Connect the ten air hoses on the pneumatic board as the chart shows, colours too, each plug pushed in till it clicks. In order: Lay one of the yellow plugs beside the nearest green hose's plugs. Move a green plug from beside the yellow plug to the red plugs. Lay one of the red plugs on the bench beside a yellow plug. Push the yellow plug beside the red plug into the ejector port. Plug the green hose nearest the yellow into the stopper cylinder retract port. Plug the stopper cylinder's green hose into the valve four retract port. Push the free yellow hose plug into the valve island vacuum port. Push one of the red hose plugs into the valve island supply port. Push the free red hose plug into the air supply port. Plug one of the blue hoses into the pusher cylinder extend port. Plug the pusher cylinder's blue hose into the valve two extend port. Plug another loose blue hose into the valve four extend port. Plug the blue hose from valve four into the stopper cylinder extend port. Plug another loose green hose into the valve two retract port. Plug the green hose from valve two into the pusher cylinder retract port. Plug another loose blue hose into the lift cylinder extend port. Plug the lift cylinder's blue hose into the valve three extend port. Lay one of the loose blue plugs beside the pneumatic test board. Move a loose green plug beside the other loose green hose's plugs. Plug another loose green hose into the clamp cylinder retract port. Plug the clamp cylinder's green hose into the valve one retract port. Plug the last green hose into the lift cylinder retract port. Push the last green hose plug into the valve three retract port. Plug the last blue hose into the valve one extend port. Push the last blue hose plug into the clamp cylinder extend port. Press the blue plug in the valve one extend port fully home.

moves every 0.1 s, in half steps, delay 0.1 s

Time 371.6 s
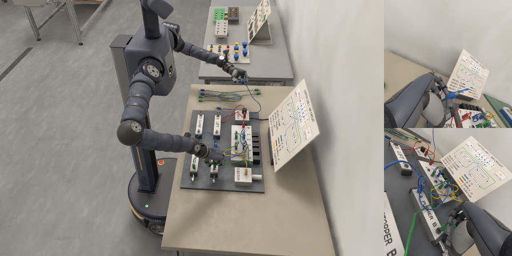C541 R510789516508600500590493543000t517537604i519556606m507545562r490543556l478542551e430696472 L554763648499525403400499501002t518466606i519443608m507455562r490458556l478458551e462740730

L509494496
hold
L505500496500498500500
hold
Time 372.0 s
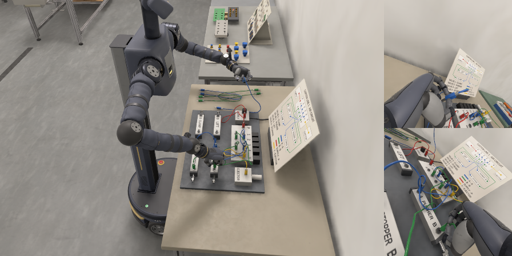C541 R510789516508600500590493543000t517537604i519556606m507545562r490543556l478542551e430696472 L557759647492524403400499508002t518466606i519443608m507455562r490458556l478458551e466740730

L503502498
hold
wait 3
L505502496
L506502495
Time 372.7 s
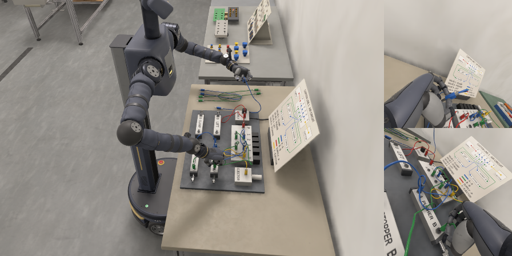C541 R510789516508600501590493543000t517537604i519556606m507545562r490543556l478542551e430696472 L557759647492524403400499508002t518466606i519443608m507455562r490458556l478458551e466740730

L508504494
hold
hold
R499514496 L503500498
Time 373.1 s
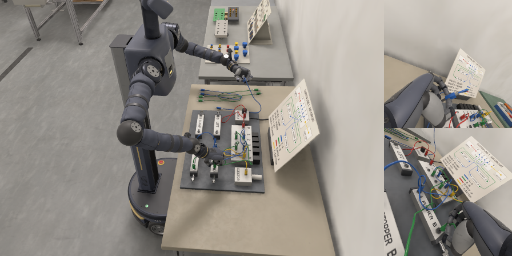C541 R510789516508600501590493543000t517537604i519556606m507545562r490543556l478542551e430696472 L558760647492524403400499508002t518466606i519443608m507455562r490458556l478458551e466741729

R499506496
R499498496
R499492496
R499486498
